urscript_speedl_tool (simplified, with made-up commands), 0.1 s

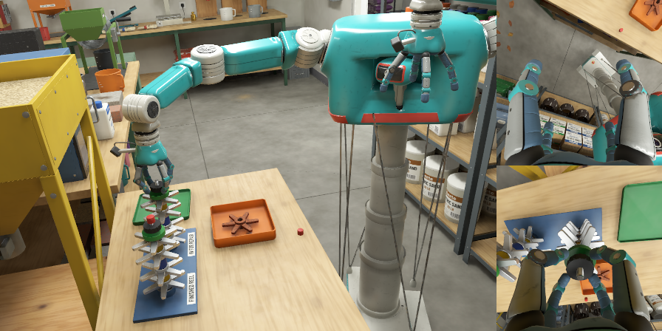R -284 532 961, 0 100 -1, 71 1 71, 46, tips 0 -29 123, 29 0 123, 0 30 123, -30 0 123. L 351 293 892, 0 100 0, -99 0 17, 126, tips 0 73 123, 73 0 123, 0 -73 123, -73 0 123. Base. Camera 1597, -4 46 89, 100 8 0

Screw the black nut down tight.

right: speedl(in_tool([0.000, 0.000, 0.000, -0.05, 0.00, -0.24]), a=5)
right: rq_move(163)
right: set_thumb([0.000, 0.000, 0.000])
right: set_index([0.000, 0.000, 0.000])
right: set_middle([0.000, 0.000, 0.000])
right: set_ring([0.000, 0.000, 0.000])
left: speedl(in_tool([0.000, 0.000, 0.000, 0.00, 0.00, 0.00]), a=5)
left: rq_move(0)
left: set_thumb([0.000, 0.000, 0.000])
left: set_index([0.000, 0.000, 0.000])
left: set_middle([0.000, 0.000, 0.000])
left: set_ring([0.000, 0.000, 0.000])
set_base([0.000, 0.000, 0.00])
